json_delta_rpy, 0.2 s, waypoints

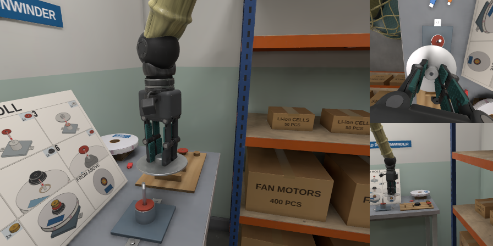R 645 -82 135, -1 1 -100, 96 28 -1, 28. Base. Camera 275 220 347, 67 -69 -28, -72 -70 0

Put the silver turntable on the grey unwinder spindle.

{"arm": {"position": {"x": -4.0, "y": 12.8, "z": -0.2}, "grip": 0.18}, "base": {"forward": 0.1, "left": 0.0, "turn_left": 0.0}}
